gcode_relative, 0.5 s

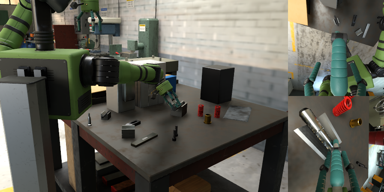R 565 -463 1077, -23 -60 -77, -22 -74 64, 38. L 413 -42 1480, 0 0 -100, 0 -100 0, 102. Camera -786 -473 1515, 95 14 -28, 14 -99 1

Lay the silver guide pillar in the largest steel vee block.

T1 G91 G1 X-0.5 Y0.1 Z-2.6 A0.0 B0.0 C0.0 S28.6
